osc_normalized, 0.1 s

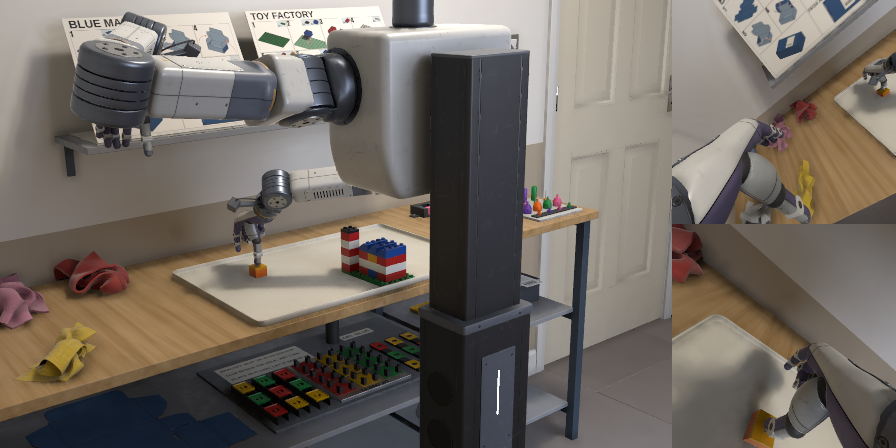R 648 9 49, 13 1 -99, 99 -2 13, 51, tips 13 2 124, 15 92 125, 6 43 74, -10 40 66, -21 39 60. L 376 380 398, 0 0 -100, -100 0 0, 96, tips 15 12 123, 21 -106 124, 4 -106 125, -13 -107 122, -28 -104 102. Base. Camera -1052 956 658, 78 -56 -27, -59 -81 -3

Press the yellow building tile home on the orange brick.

[-0.002, -0.001, 0.004, 0.000, 0.000, 0.000, -0.04, 0.000, 0.000, 0.000, 0.000, 0.000, 0.000, 0.000, 0.000, 0.000, 0.000, 0.000, 0.000, 0.000, 0.000, 0.000, 0.000, 0.000, 0.000, 0.000, 0.000, 0.000, -1.00, 0.000, 0.000, 0.000, 0.000, 0.000, 0.000, 0.000, 0.000, 0.000, 0.000, 0.000, 0.000, 0.000, 0.000, 0.000, 0.000, 0.000, 0.000]
